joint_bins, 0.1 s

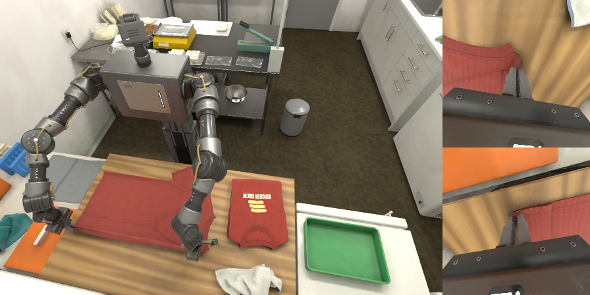R joints 82 18 -126 47 -55 20 37, 642 -317 39, 0 0 -100, -100 -1 0, 8. L joints 83 20 -126 49 -54 19 39, 636 325 40, -1 0 -100, 100 1 -1, 4. Torso joints 901. Base. Camera 857 511 1143, -59 -14 -79, -19 98 -3

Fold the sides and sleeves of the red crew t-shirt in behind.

125 124 125 119 129 133 126 18 125 125 128 119 127 131 124 0 128 128 128 128
